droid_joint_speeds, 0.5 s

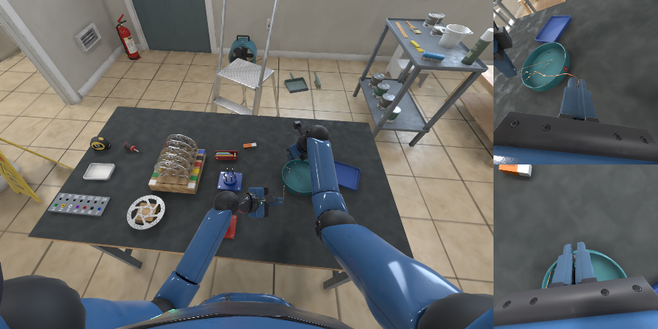R joints 0 32 65 13 -77 147, 701 -171 869, 34 21 -92, 53 -85 0, 8. L joints -25 -2 105 39 -60 95, 464 -99 904, 34 -76 -55, -86 -2 -50, 2. Torso joints 695. Base. Camera 104 1 1611, 59 2 -81, 4 -100 0

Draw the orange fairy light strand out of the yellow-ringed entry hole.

[0.12, -0.25, 0.59, 0.06, -0.32, -0.03, 1.00, -0.11, -0.02, 0.25, -0.25, -0.15, 0.29, 1.00, 0.000, 0.001, 0.000, 0.002]
